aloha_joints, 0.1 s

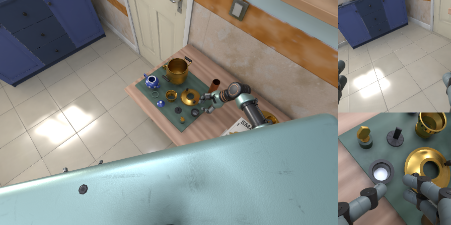R joints -6 24 89 51 -70 -2, 439 -283 116, 25 42 -87, 97 -12 22, 21, tips 0 -19 145, 12 19 147, -12 18 147. L joints -50 15 92 45 26 49, 250 373 103, 88 21 -42, 8 -95 -30, 126, tips 0 75 145, 12 -74 147, -12 -74 147. Torso joints 888. Base. Camera 109 -13 867, 40 -9 -91, -22 -98 0
[-0.869, 0.258, 1.605, 0.781, 0.450, 0.853, 1.00, 0.000, 0.075, 0.145, 0.012, -0.074, 0.147, -0.012, -0.074, 0.147, -0.101, 0.420, 1.554, 0.893, -1.219, -0.043, 0.16, 0.000, -0.019, 0.145, 0.012, 0.019, 0.147, -0.012, 0.018, 0.147, 0.888, 0.000, 0.000, 0.000]

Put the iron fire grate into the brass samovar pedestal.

[-0.869, 0.259, 1.604, 0.779, 0.450, 0.855, 1.00, 0.000, 0.075, 0.145, 0.012, -0.074, 0.147, -0.012, -0.074, 0.147, -0.088, 0.283, 1.568, 0.780, -1.189, -0.040, 0.17, 0.000, -0.019, 0.145, 0.012, 0.018, 0.147, -0.012, 0.018, 0.147, 0.888, 0.000, 0.000, 0.000]
